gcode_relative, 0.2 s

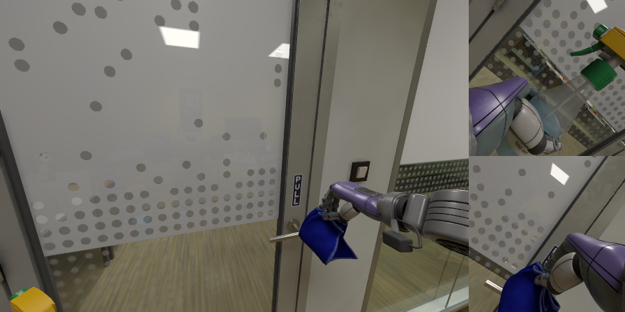R 478 -331 416, 57 2 -82, 82 4 57, 0, tips 23 39 124, 22 55 127, 5 44 123, -12 47 122. L 415 235 202, 34 -93 -14, -94 -34 0, 61, tips 15 -11 124, 20 -88 127, 4 -86 125, -13 -88 121. Base. Head -12 12. Camera 167 -19 645, 96 -20 -21, -21 -98 0

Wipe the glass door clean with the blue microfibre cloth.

T1 G91 G1 X14.8 Y11.5 Z-3.2 A0.0 B-3.3 C0.0 S0.0
T2 G91 G1 X0.0 Y0.0 Z0.0 A0.0 B0.0 C0.0 S45.7
